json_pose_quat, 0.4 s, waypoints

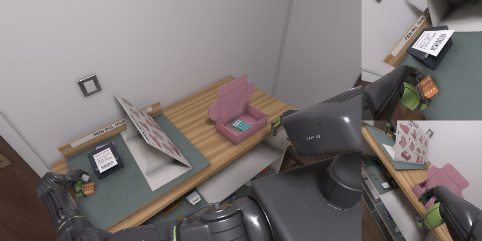R 383 -171 129, 14 13 -98, 69 69 19, 40, tips 15 19 124, 24 74 125, 7 74 126, -10 40 66, -22 39 60. L 462 662 33, 0 1 -100, -100 7 0, 51, tips 15 -13 125, 23 -80 125, 6 -79 125, -10 -40 59, -21 -40 54. Base. Camera -128 297 785, 75 -10 -66, -24 -96 -12
{"right": {"position": [0.383, -0.171, 0.129], "rotation": [0.041, 0.381, 0.920, 0.086], "gripper": 0.040, "thumb": [0.015, 0.019, 0.124], "index": [0.024, 0.074, 0.125], "middle": [0.007, 0.074, 0.126], "ring": [-0.010, 0.040, 0.066], "little": [-0.022, 0.039, 0.060]}, "left": {"position": [0.462, 0.662, 0.033], "rotation": [0.002, -0.680, 0.733, 0.003], "gripper": 0.051, "thumb": [0.015, -0.013, 0.125], "index": [0.023, -0.080, 0.125], "middle": [0.006, -0.079, 0.125], "ring": [-0.010, -0.040, 0.059], "little": [-0.021, -0.040, 0.054]}, "base": [0.000, 0.000, 0.000]}

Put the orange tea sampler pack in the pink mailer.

{"right": {"position": [0.384, -0.171, 0.129], "thumb": [0.015, 0.020, 0.124], "ring": [-0.010, 0.040, 0.067], "little": [-0.021, 0.039, 0.060]}, "left": {"position": [0.462, 0.662, 0.036], "rotation": [0.000, -0.680, 0.733, 0.006], "gripper": 0.036, "thumb": [0.015, -0.025, 0.123], "index": [0.023, -0.073, 0.125], "middle": [0.006, -0.073, 0.124], "ring": [-0.010, -0.041, 0.057], "little": [-0.021, -0.042, 0.050]}}
